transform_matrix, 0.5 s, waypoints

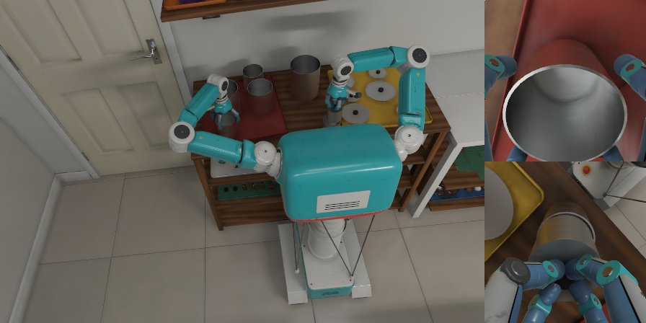R 309 -59 173, 1 0 -100, 1 100 0, 9, tips 0 -9 122, 9 0 122, 0 12 122, -14 0 122. L 377 420 99, 0 0 -100, 34 94 0, 102, tips 0 58 123, 57 0 123, 0 -58 123, -58 0 123. Base. Camera -740 289 1267, 60 5 -80, -6 -99 -11
right matrix: -1.000 0.005 0.009 0.309 0.005 1.000 0.001 -0.059 -0.009 0.001 -1.000 0.173; gripper: 0.009; thumb: 0.000 -0.009 0.122; index: 0.009 0.000 0.122; middle: 0.000 0.012 0.122; ring: -0.014 0.000 0.122
left matrix: -0.941 0.339 -0.005 0.377 0.339 0.941 -0.001 0.420 0.004 -0.003 -1.000 0.099; gripper: 0.102; thumb: 0.000 0.058 0.123; index: 0.057 0.000 0.123; middle: 0.000 -0.058 0.123; ring: -0.058 0.000 0.123
base: 0.000 0.000 0.000

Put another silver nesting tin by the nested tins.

right matrix: -0.999 0.004 0.054 0.313 0.006 0.999 0.038 -0.054 -0.053 0.038 -0.998 0.094; gripper: 0.000; thumb: 0.000 0.019 0.097; index: -0.029 0.000 0.082; middle: 0.000 -0.029 0.081; ring: 0.027 0.000 0.082
left matrix: -0.941 0.339 -0.005 0.378 0.339 0.941 -0.001 0.419 0.004 -0.003 -1.000 0.098; gripper: 0.071; thumb: 0.000 0.023 0.118; index: 0.009 0.000 0.112; middle: 0.000 -0.010 0.112; ring: -0.010 0.000 0.112
